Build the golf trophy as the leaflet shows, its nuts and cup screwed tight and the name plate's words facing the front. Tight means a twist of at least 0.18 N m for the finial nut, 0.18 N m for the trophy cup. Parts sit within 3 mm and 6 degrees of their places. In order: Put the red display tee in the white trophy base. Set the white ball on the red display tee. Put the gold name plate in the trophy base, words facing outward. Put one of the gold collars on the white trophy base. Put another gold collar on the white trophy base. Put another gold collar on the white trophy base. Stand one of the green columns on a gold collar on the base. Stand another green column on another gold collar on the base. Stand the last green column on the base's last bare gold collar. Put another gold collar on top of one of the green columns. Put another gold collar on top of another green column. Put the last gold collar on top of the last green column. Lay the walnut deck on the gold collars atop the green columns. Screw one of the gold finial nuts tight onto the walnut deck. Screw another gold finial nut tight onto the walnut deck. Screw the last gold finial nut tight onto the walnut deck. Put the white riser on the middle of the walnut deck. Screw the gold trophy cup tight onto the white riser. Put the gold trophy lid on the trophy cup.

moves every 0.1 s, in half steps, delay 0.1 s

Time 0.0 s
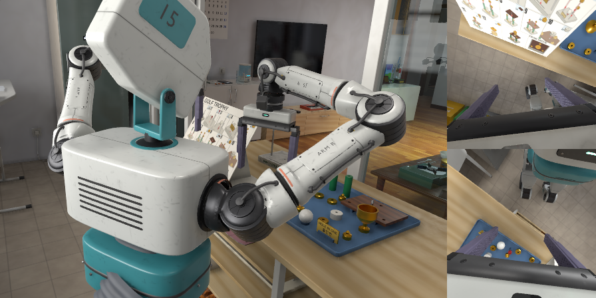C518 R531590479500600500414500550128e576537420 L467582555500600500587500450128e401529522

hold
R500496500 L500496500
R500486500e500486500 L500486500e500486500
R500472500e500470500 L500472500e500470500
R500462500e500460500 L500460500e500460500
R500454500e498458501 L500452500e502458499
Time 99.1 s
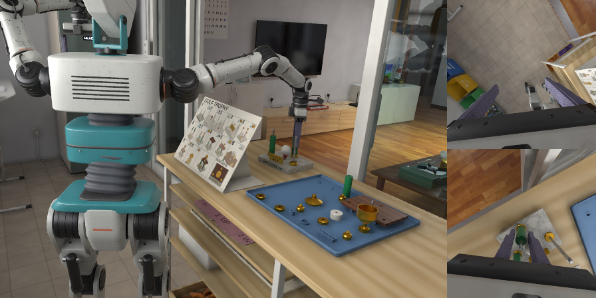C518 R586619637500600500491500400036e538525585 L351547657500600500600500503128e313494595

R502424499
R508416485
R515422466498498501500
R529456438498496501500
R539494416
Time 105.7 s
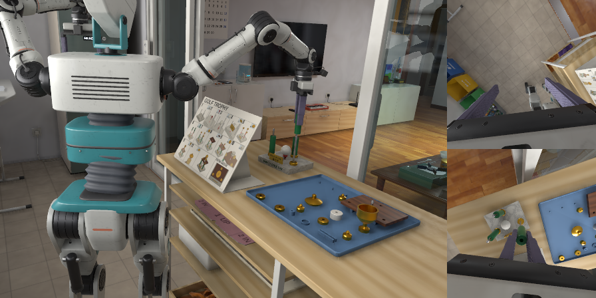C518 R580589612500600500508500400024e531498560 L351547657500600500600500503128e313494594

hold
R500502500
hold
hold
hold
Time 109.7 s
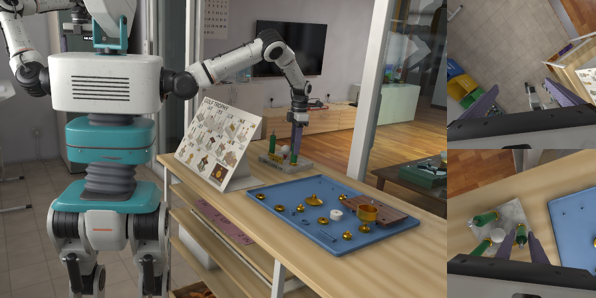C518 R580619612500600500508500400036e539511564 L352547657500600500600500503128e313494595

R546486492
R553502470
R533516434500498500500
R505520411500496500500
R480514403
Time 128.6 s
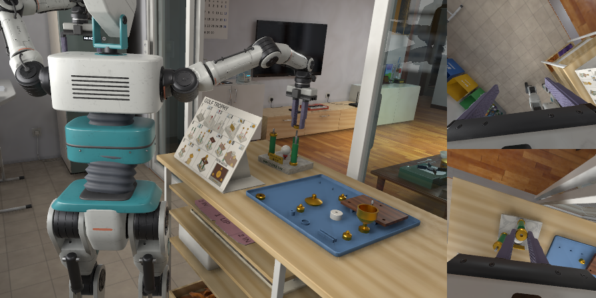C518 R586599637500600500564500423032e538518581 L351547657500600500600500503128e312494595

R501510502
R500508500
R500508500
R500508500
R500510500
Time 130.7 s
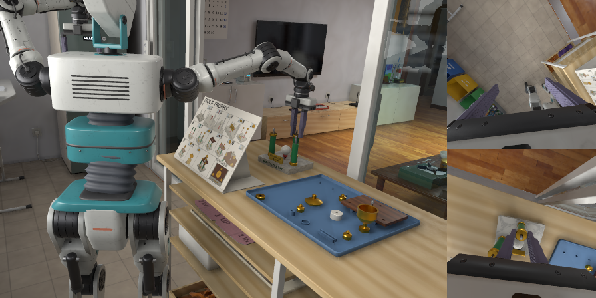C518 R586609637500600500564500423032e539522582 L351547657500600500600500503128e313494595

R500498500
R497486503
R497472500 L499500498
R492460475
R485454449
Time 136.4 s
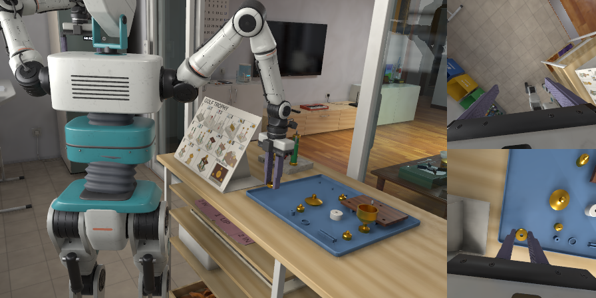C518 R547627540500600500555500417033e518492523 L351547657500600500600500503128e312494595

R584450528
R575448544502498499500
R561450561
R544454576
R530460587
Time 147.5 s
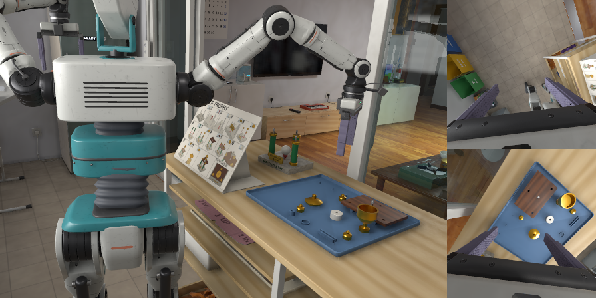C518 R607592539500600500448500415128e539494530 L348547621500600500598500520128e319494551

R498500501 B500500464
R500500503 B500500479
R500500503 L499500498 B500500493
R498500504
L497500500
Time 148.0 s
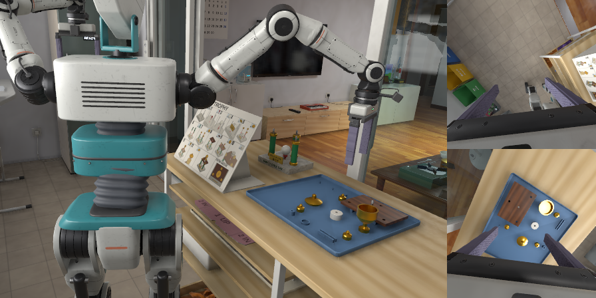C518 R608592522500600500440500420128e540494517 L358547628500600500599500510128e324494563

hold
hold
R507510499
R516522497500502500500
R529542494500510500500
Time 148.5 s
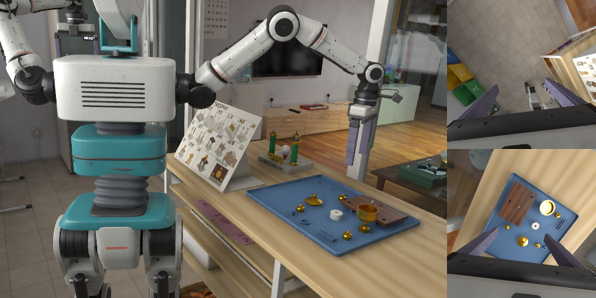C518 R609594522500600500440500420128e540494518 L358547628500600500599500510128e324494562

R539562490500520500500
R548576488500526500500
R552580487500530500500
R549580490499530498500
R545576491499528498500
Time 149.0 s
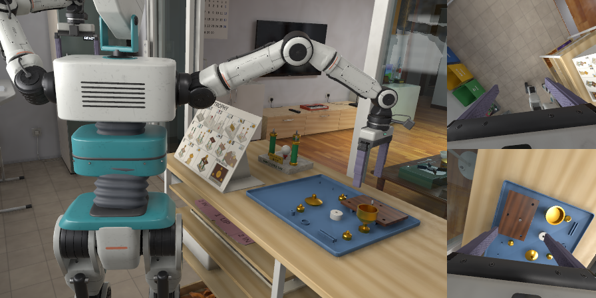C518 R621612519499600500424499435128e552511520 L358547628500600500599500510128e324494562

R536564490500524497500
R526552493500516497500
R516534497499508498500
R507520499499504498500
R503510497
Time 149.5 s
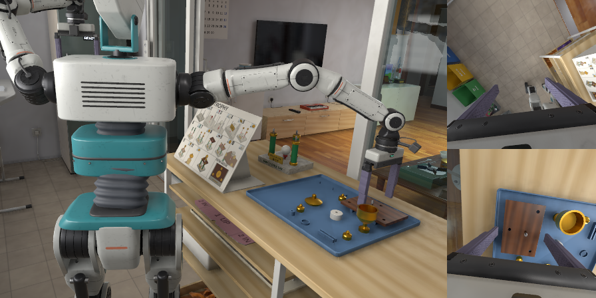C518 R628627518500600500414500448128e559529523 L358547628500600500599500510128e323494562

R502504499
hold
hold
hold
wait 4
R497510500
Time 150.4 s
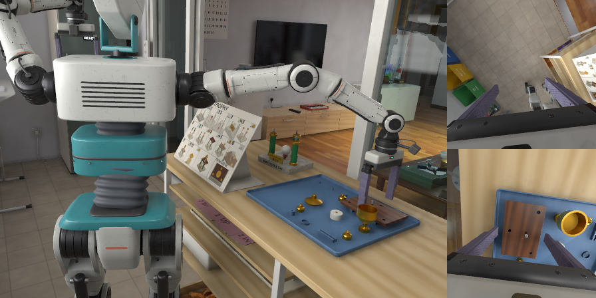C518 R628628517500600500414500449128e560530523 L358547628500600500599500510128e324494563

R496522501
R497532503
R498534501
R498526501
R500516500
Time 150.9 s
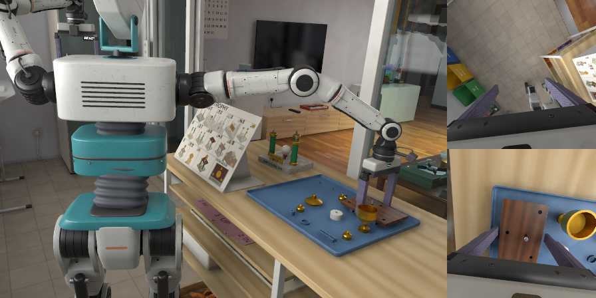C518 R628635518500600500414500449128e560533524 L358547628500600500599500510128e324494563

R500508500
hold
hold
R500500500500500500481
hold
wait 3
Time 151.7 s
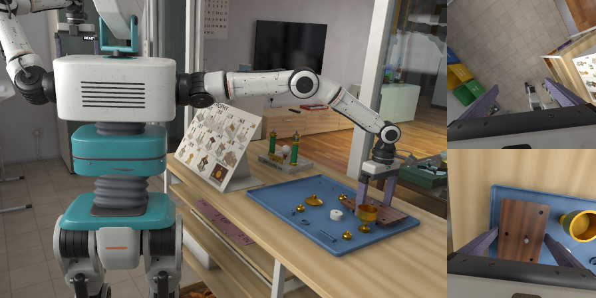C518 R628636518500600500414500449120e560535524 L358547628500600500599500510128e324494563

hold
R500492500
R500480500
R497466505500500500504
R488452523
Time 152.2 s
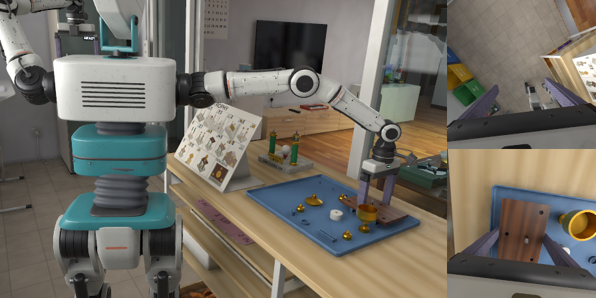C518 R628635518500600500414500449116e560533524 L358547628500600500599500510128e324494563

R479446547
R468450570
R462456585501498502500
R460460592
R460462592501498502500
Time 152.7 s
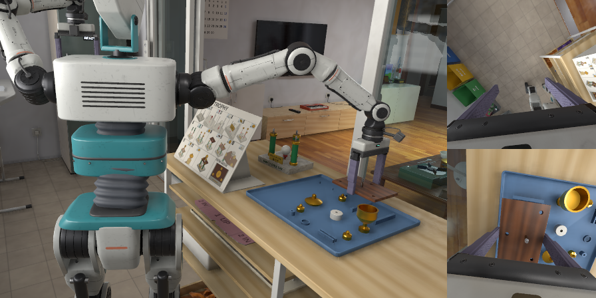C518 R621621532501600499414500448116e556516528 L358547628500600500599500510128e324494562

R459462591
R459462591501498502500e480464520
R461462589501496502500e481468521
R459464588
R459464588501498502500
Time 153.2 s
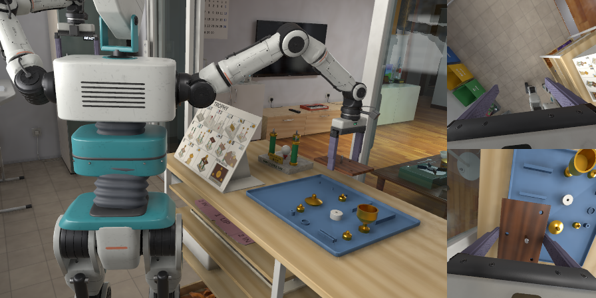C518 R611612555500600499416500447116e550505535 L358547628500600500599500510128e324494562

R459464591501498502500
R459466591503498500500
R459470591503496500500
R459472591
R459476591501498502500
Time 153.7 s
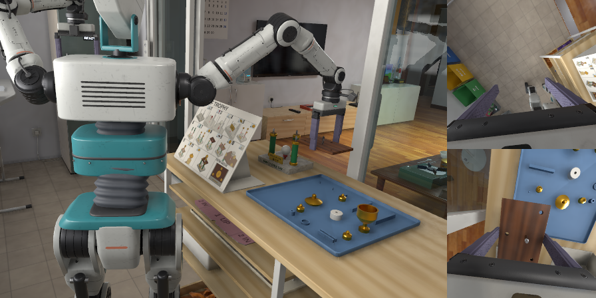C518 R600602580500600500417500445116e544498546 L358547628500600500599500510128e323494562

R458482592
R457488595500498500500
R457492595500496500500
R459498593
R462502591503498500500
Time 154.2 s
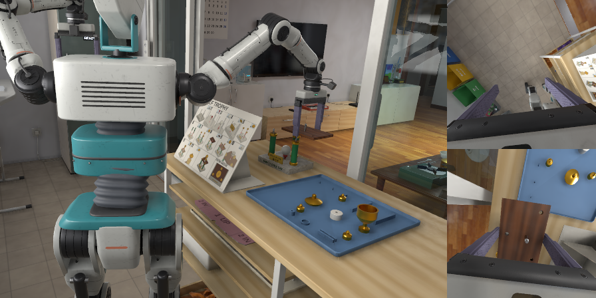C518 R587597609500600499418499442116e540499561 L358547628500600500599500510128e323494562

R464506581
R470508566
R478508548
R486506530
R495504515
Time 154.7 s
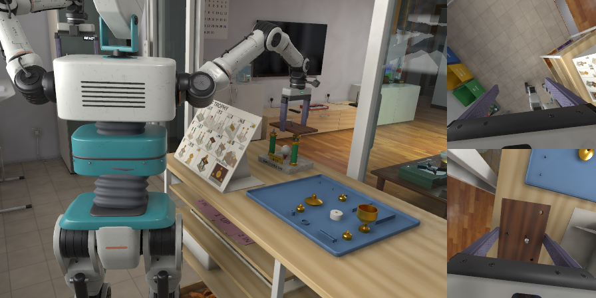C518 R579599629500600499419500441116e536505574 L358547628500600500599500510128e323494562

R500504506
hold
hold
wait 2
R499506498500498500500
R499512498
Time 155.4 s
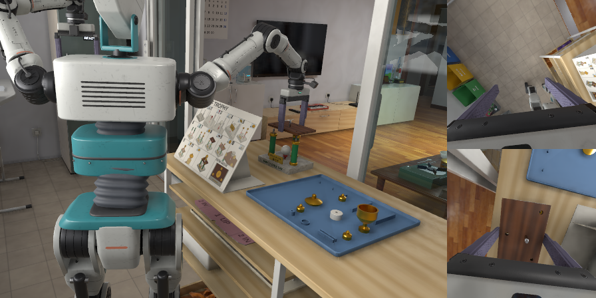C518 R578600632500600500419500441116e536506575 L358547628500600500599500510128e323494562

R499512498
R499508498
R500506500
R500506500
R500508500
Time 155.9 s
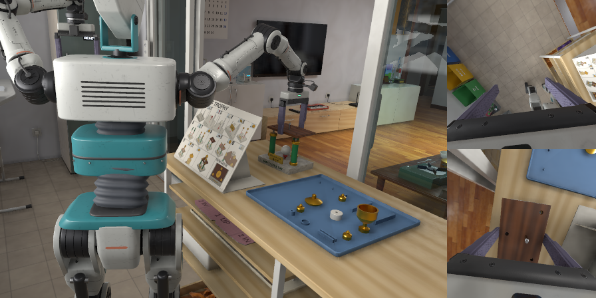C518 R578603631500600500420500441116e536507576 L358547628500600500599500510128e323494562

R500508500
hold
R500500500
hold
hold
R500510500
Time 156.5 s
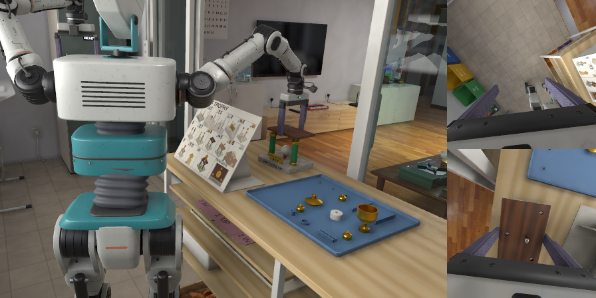C518 R578605631500600500420500441116e537507576 L358547628500600500599500510128e323494562

R500518500
R500518500
R500510500
R500504500
hold
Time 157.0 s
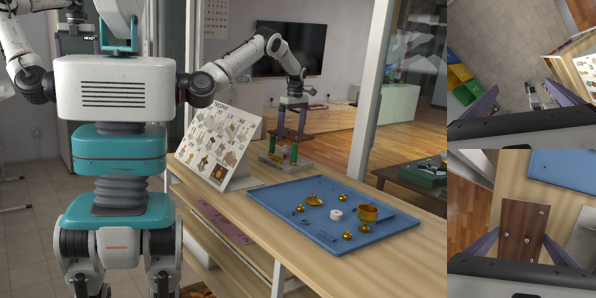C518 R578608631500600500420500441116e537509577 L358547628500600500599500510128e323494563

hold
R499504498500500500510
hold
hold
hold
R500498500
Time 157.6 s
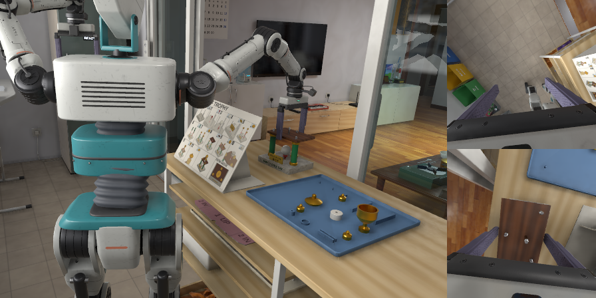C518 R578608631500600500419500441126e537509577 L358547628500600500599500510128e323494562

R500486500
R502472496
R511468472500496500500
R521472445500490500500
R532480420501472502500
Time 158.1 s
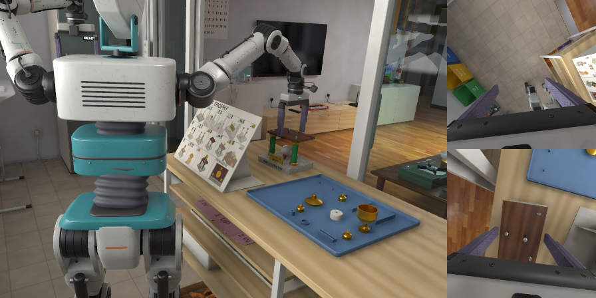C518 R579604629501600500420500440126e537506574 L358547628500600500599500510128e323494562

R537486405500454500500
R539492398498444501500
R540496400497438500470
R539504398497434500500
R539512398499432498460
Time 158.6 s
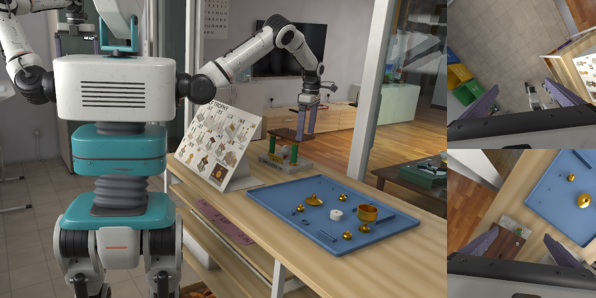C518 R588600603500600501453500412126e544500552 L358547628500600500599500510128e323494563

R537526402500430500460
R537538408500428500460
R537548411499428498462
R534550410499428498500
R534550410497430500500
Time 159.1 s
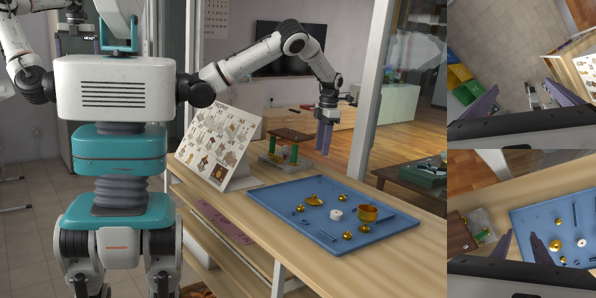C518 R598607579499600501513501401048e550505531 L358547628500600500599500510128e323494563

R535548409499434498500
R535544412499440498500
R532540414499446498500
R528534428499456498500
R521528445499468498500
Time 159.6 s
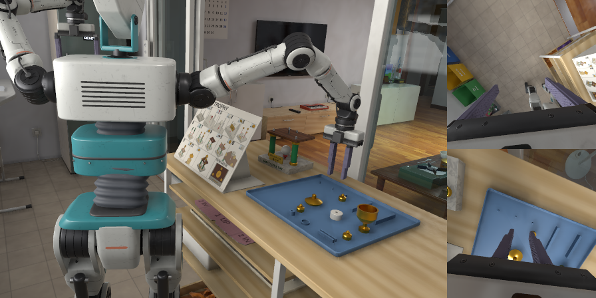C518 R607622551500600500572501431042e553514519 L358547628500600500599500510128e323494562

R513520463499482498500
R507514478
R505508490
R502504499
hold
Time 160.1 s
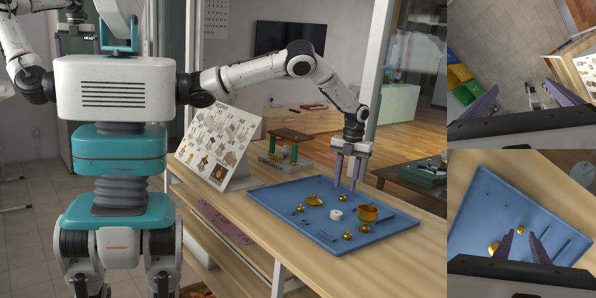C518 R611627542500600500582500443042e554518516 L358547628500600500599500510128e323494562

hold
hold
R498512501
R496526501
R496540501
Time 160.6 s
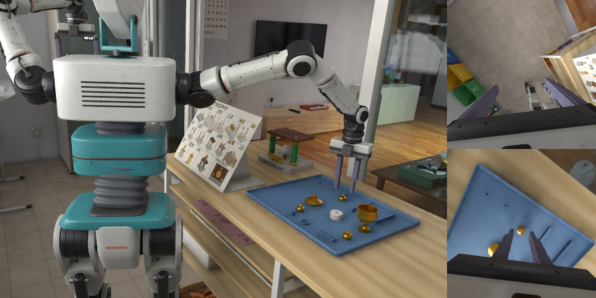C518 R611629542500600500582500442042e555518516 L358547628500600500599500510128e323494562

R498546501
R500538500
R502522499500500500475
hold
R500502500
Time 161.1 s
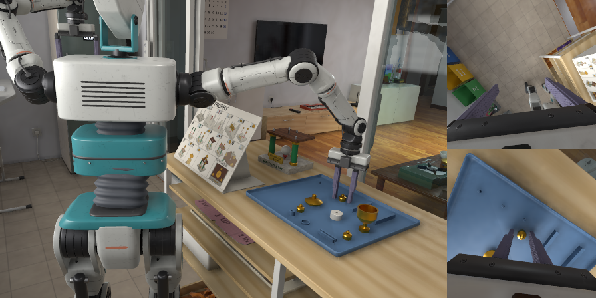C518 R610638542500600500582500443042e557523518 L358547628500600500599500510128e323494562

hold
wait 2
R500498500
R500488500
R498472501
R490456513
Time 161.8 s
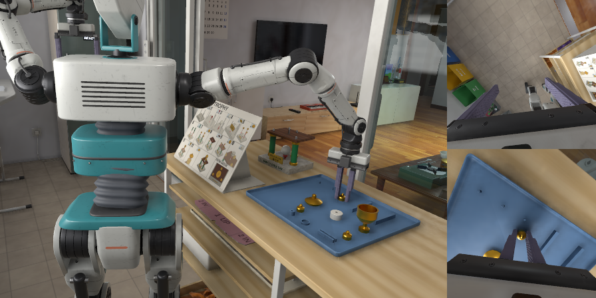C518 R610637542500600500582500443025e557523518 L358547628500600500599500510128e323494562

R482448531
R470448554
R459450572
R454452579
R452452579
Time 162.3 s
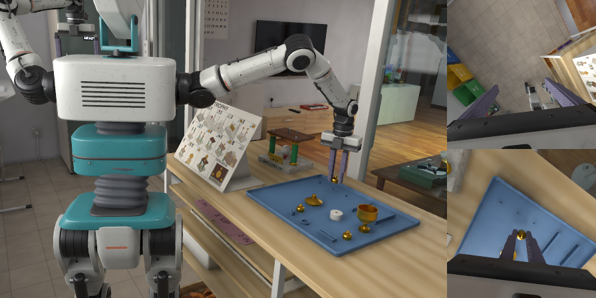C518 R605625551500600500582500442025e553513519 L358547628500600500599500510128e323494563

R452454579e489478515
R452454579501496502500
R452454579501478502500
R452452579501460502500
R452454579501444502500
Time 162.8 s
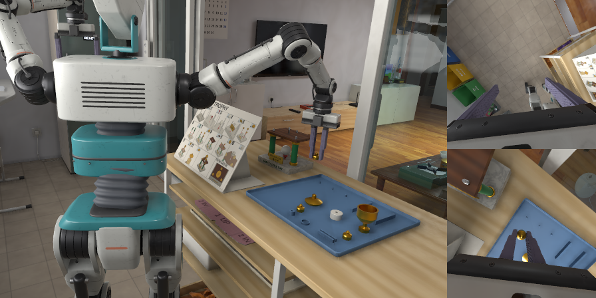C518 R591610576500600500586499449025e550506525 L358547628500600500599500510128e324494562

R450458580501432502500
R453464583500424500500
R454470587500420500500
R455476592501414502500
R456484590501412502500
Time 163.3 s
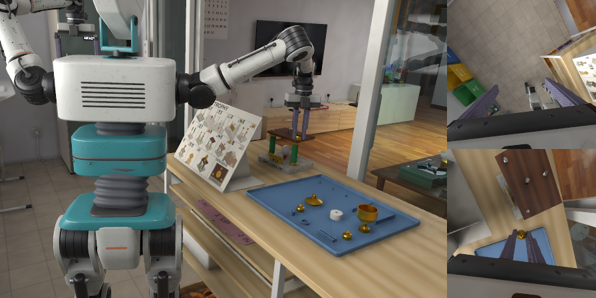C518 R579600596501600499600499505025e552509532 L358547628500600500599500510128e324494562

R461492586501418502500
R464496581501426502500
R469498577503428500500e497520564
R472500574503430500500
R469502571503430500500
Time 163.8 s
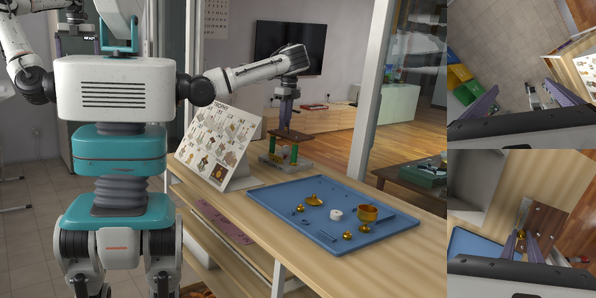C518 R567597622500600499562501579025e556520549 L358547628500600500599500510128e324494562

R472504566503430500500
R476504555503432500500
R483504538503440500500
R493504522503452500500
R498504510500472500500
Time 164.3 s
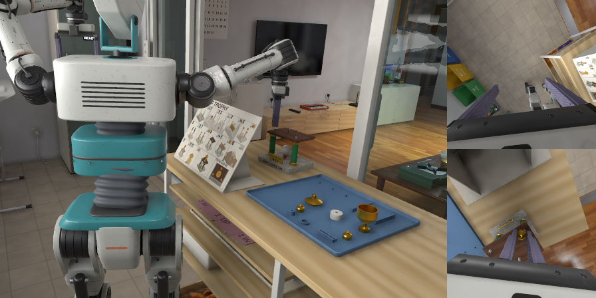C518 R561598638500600500502500600025e550518565 L358547628500600500599500510128e324494562

R500504503500492500500
hold
R499502498
hold
hold
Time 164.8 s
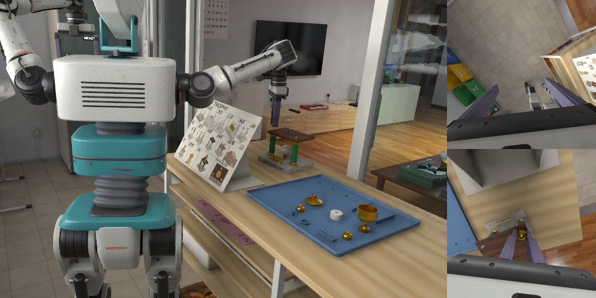C518 R560599639500600500490500600025e549519566 L358547628500600500599500510128e324494562

hold
R501504502
R501508502
R500510500
R500508500
R500508500
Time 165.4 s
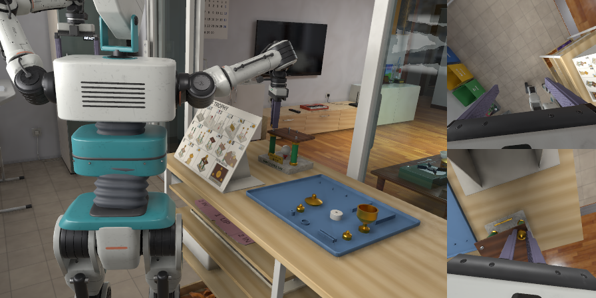C518 R560600639500600500490500600025e549519566 L358547628500600500599500510128e324494563

R500508500
R500510500
R500510500
R500508500
hold
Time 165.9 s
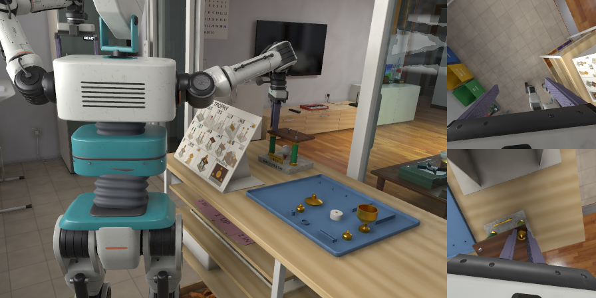C518 R561603639500600500490500600025e550520566 L358547628500600500599500510128e324494563

hold
hold
R499504498500544500500
R500504500500590500500
R500504500500606500500
R500504500500606500500
